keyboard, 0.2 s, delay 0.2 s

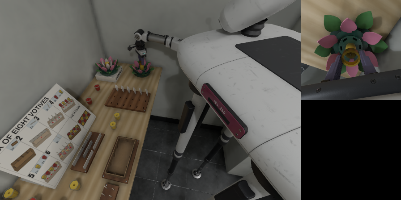R -77 664 1037, 1 100 2, -46 -1 89, 42. Base. Camera 768, 0 74 67, 100 0 0

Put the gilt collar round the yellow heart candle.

> f5 w1 x5
